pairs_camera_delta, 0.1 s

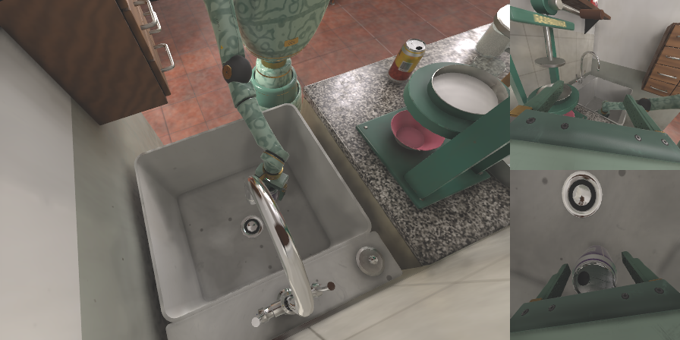R 55 81 918, -4 59 80, -85 -44 28, 95. L 430 -457 469, -63 74 -23, -75 -51 42, 110. Camera 934, -5 -46 -89

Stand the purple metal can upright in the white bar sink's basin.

R: position x=+0 y=+0 z=-1 rotation rx=-0.1 ry=+0.1 rz=+0.0 | L: position x=+0 y=+0 z=+0
